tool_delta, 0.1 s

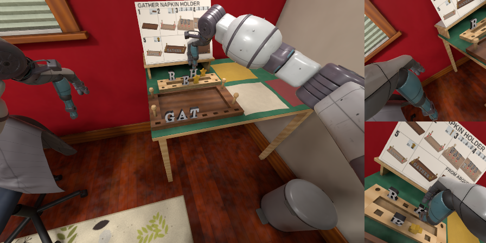R 60 336 737, -2 100 5, -25 -6 97, 28, tips 21 34 153, 30 83 155, 6 82 155. L -397 324 393, 0 100 0, 23 0 -97, 119, tips 22 14 152, 30 -130 154, 6 -130 154. Base. Camera 459, 0 75 67, 100 0 0

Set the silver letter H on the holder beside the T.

R494520512499500500499t500500500i500500500m500500500 L500500500500500500500 B500500500
